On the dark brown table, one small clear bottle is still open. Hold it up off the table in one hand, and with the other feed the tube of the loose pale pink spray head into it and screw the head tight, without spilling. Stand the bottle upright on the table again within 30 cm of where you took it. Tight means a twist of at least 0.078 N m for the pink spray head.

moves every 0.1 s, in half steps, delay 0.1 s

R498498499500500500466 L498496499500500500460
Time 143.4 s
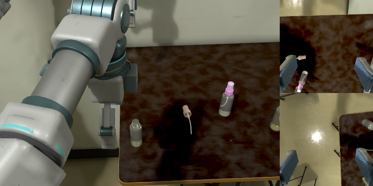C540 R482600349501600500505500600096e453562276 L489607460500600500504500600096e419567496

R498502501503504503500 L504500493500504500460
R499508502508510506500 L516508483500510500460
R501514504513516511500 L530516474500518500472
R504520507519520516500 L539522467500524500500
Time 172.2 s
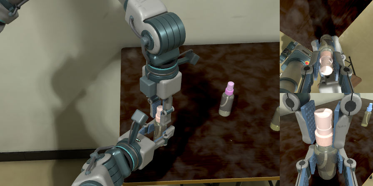C540 R508639381559526577580500439032e458583273 L506627379500600500561500421023e457551439

L498498501501546502500
L498498501501584502500e511520503
L498498501500600500500
L496498501500604500500
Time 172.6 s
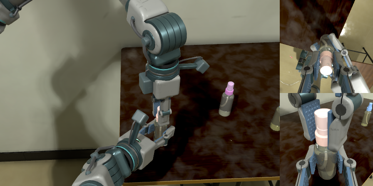C540 R508639380559526577579500439032e458583273 L506627379500600500512500401023e458554441

L496498501500604500500
L498498501500604500500
L498498501501604502500
L498498501501604502500e511524501
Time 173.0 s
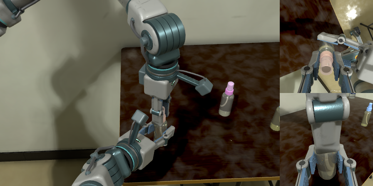C540 R508639380559526577579500439032e458583273 L506627379500600500437500422023e460560443

L498498501501604502500
L496498501500604500500
L496498499500604500500
L498498499501604502500e508518498
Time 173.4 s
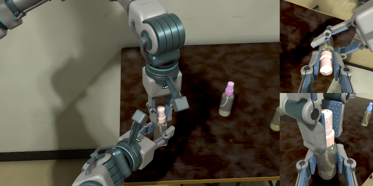C540 R508639380559526577580500439032e458583273 L506627379501600500400501491023e462564445

L498498499501604502500
L496496501501604502500
L496498501501604502500
L496498501501604502500
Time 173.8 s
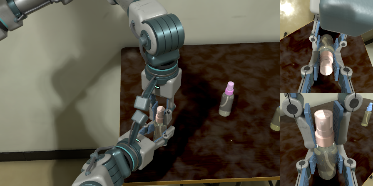C540 R508639380559526577580500439032e458583273 L506627379501600500424501565023e463568446

L498498499501604504500e507520496
L498498499501602504500
L496498499501592502500
L496498501500578500500
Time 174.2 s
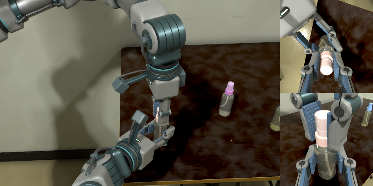C540 R508639380559526577580500439032e458583273 L506627379500600500490500599023e464571447

L496498501500564500500e503504495
L496498501502556501500
L496496499502554501500
L498496499500552500500
